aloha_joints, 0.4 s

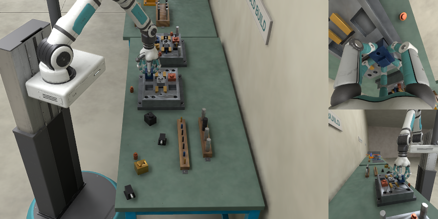R joints -69 45 100 0 35 -46, 250 508 973, 0 0 -100, -42 91 0, 46, tips 0 -35 146, 26 -9 146, 16 25 145, -15 25 145, -25 -9 145. Torso joints 846. Base. Camera 1019 -1078 2164, -30 71 -64, 92 40 1
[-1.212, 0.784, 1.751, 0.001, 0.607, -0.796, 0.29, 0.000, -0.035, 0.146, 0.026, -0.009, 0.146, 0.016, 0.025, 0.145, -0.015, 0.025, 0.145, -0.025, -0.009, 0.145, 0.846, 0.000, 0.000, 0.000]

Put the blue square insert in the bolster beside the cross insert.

[-1.210, 0.812, 1.737, 0.013, 0.597, -0.807, 0.20, 0.000, -0.004, 0.129, -0.014, 0.002, 0.115, 0.018, -0.008, 0.129, -0.014, -0.010, 0.127, 0.014, 0.003, 0.114, 0.846, 0.000, 0.000, 0.000]
